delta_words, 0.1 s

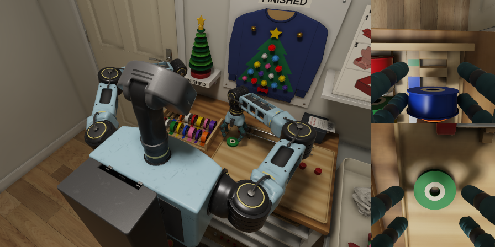R 193 737 744, 0 100 0, 88 0 -48, 56, tips 19 -36 131, 19 36 131, -19 36 131, -19 -36 131. L -96 696 944, -20 97 11, 48 0 88, 48, tips 19 32 131, 19 -32 131, -19 -34 131, -19 34 131. Base. Camera 802, -3 66 75, 100 4 0

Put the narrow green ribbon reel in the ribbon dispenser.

R right 0 open 1t500500500m500500500r500500500 L right 0 open 1t500500500i500500500m500525494r500475494 B500500500
